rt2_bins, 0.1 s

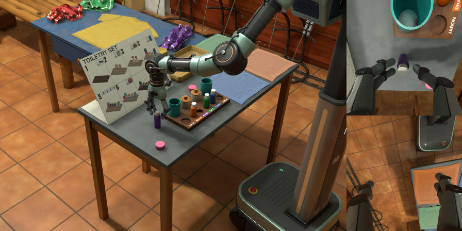R 293 -398 205, 0 0 -100, 0 100 0, 126, tips 0 -75 146, 12 74 147, -12 74 147. L 379 561 76, 0 0 -100, -99 -12 0, 36, tips 0 27 145, 12 -27 147, -12 -26 146. Base. Camera -731 1427 1117, 61 -52 -60, -65 -76 1

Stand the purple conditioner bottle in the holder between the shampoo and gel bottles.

0 128 128 128 128 128 128 0 128 128 128 128 128 128 128 128 128 128 128 127 128 128 128 183 128 128 128 128 128 128 128 128 128 128 128 128
